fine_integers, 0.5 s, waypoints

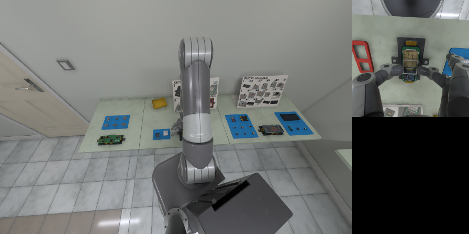R 383 -154 55, 0 -2 -100, 42 91 -2, 28, tips 0 -27 158, 30 95 177, 0 24 161, -30 95 176. Base. Head -28 55. Camera 4 123 917, 51 -27 -82, -47 -88 0
38310,-15400,5466,-6747,-30679,345,2832,0,-2714,15843,3034,9464,17653,0,2448,16074,-3034,9518,17596,0,0,0,-4893,9592

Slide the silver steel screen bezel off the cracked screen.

36935,-14810,5017,-6731,-30670,343,1332,0,-2153,15575,3034,9423,17671,0,1741,15781,-3034,9529,17588,22,0,-5,-4886,9594
